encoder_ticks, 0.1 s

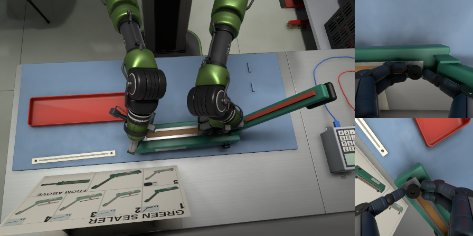R joints -12 23 75 -24 -67 -139, 658 -145 950, -1 1 -100, -90 44 2, 28, tips 0 -24 129, 12 21 131, -12 21 131. L joints -19 38 51 -38 -97 -78, 656 88 950, -1 -2 -100, 10 99 -2, 28, tips 0 25 129, 12 -21 130, -12 -20 131. Torso joints 757. Base. Camera 876 -108 1756, -31 9 -95, 9 99 6
1917,2306,2903,1770,1291,467,28,0,-24,129,12,21,131,-12,21,131,1828,2477,2623,1615,943,1156,28,0,25,129,12,-21,130,-12,-20,131,757,0,0,2048

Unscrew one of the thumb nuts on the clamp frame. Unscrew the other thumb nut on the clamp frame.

1887,2376,2793,1613,1102,854,30,0,-24,129,12,23,131,-12,23,131,1829,2378,2789,1626,1134,813,30,0,24,129,12,-23,130,-12,-23,131,757,0,0,2048
